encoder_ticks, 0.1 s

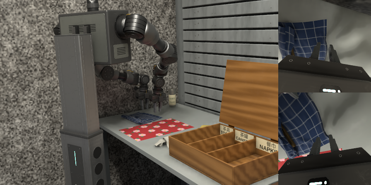R joints 64 2 -109 52 -51 -7 76, 551 -53 52, 6 13 -99, 90 -43 0, 28. L joints 35 -10 -17 44 -10 -80 94, 585 77 48, 0 0 -100, 90 -43 0, 28. Torso joints 944. Base. Camera -1256 -1229 639, 79 58 -21, 58 -81 -6
2781,2073,808,2644,1468,1967,2918,28,2447,1935,1858,2543,1933,1143,3117,28,944,0,0,2048

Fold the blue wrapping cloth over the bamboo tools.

2778,2070,806,2635,1472,1970,2914,28,2449,1934,1857,2535,1934,1149,3117,28,944,0,0,2048
